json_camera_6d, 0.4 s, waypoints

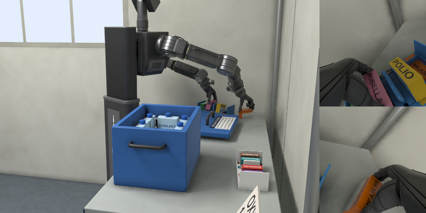R 534 23 2208, 1 97 23, 91 -10 40, 78, tips 12 -7 104, 20 83 105, 5 84 105, -8 34 56, -18 33 50. L 344 -29 2323, 7 100 7, -61 10 -78, 74, tips 13 5 105, 20 -84 106, 4 -79 105, -9 -36 47, -18 -35 42. Base. Camera 580, 0 -97 -23
{"right": {"position": [0.534, 0.023, 2.208], "rotation": [-0.411, -0.208, 0.888, 0.912, -0.101, 0.398], "gripper": 0.078, "thumb": [0.012, -0.007, 0.104], "index": [0.020, 0.083, 0.105], "middle": [0.005, 0.084, 0.105], "ring": [-0.008, 0.034, 0.056], "little": [-0.018, 0.033, 0.050]}, "left": {"position": [0.344, -0.029, 2.323], "rotation": [0.787, -0.014, -0.617, -0.613, 0.098, -0.784], "gripper": 0.074, "thumb": [0.013, 0.005, 0.105], "index": [0.020, -0.084, 0.106], "middle": [0.004, -0.079, 0.105], "ring": [-0.009, -0.036, 0.047], "little": [-0.018, -0.035, 0.042]}, "base": [0.000, 0.000, 0.000]}

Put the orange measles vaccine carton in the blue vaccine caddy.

{"right": {"position": [0.534, 0.024, 2.208], "rotation": [-0.411, -0.208, 0.888, 0.912, -0.102, 0.398], "gripper": 0.077, "thumb": [0.013, -0.006, 0.104], "index": [0.020, 0.085, 0.106], "middle": [0.005, 0.081, 0.105], "ring": [-0.008, 0.034, 0.056], "little": [-0.018, 0.033, 0.050]}, "left": {"position": [0.348, -0.021, 2.325], "rotation": [0.785, -0.027, -0.619, -0.614, 0.104, -0.783], "gripper": 0.059, "thumb": [0.013, -0.009, 0.107], "index": [0.019, -0.079, 0.107], "middle": [0.005, -0.076, 0.105], "ring": [-0.009, -0.036, 0.046], "little": [-0.018, -0.035, 0.042]}, "base": [0.000, 0.000, 0.000]}
